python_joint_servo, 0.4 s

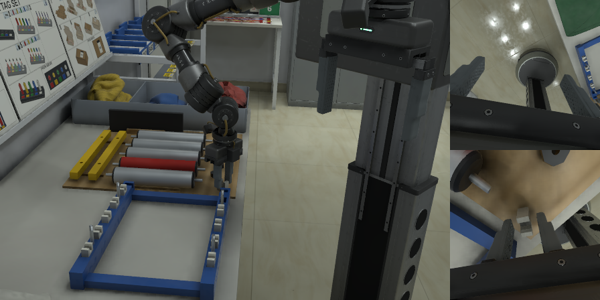R joints 49 58 -119 123 -37 -49 40, 198 -343 39, 0 0 -100, -99 -11 0, 34. L joints 129 27 -129 90 -72 34 147, 564 288 491, 0 0 -100, 0 -100 0, 110. Torso joints 915. Base. Camera 1097 598 691, -64 -66 -39, -73 68 3
right.servo_j([0.863, 1.011, -2.081, 2.150, -0.650, -0.856, 0.700])
right.gripper.move(0.034)
left.servo_j([2.259, 0.474, -2.246, 1.576, -1.252, 0.599, 2.562])
left.gripper.move(0.110)
torso.move(0.915)
base.move(0.000, 0.000, 0.000)

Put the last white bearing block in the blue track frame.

right.servo_j([0.869, 1.014, -2.081, 2.161, -0.663, -0.859, 0.713])
right.gripper.move(0.000)
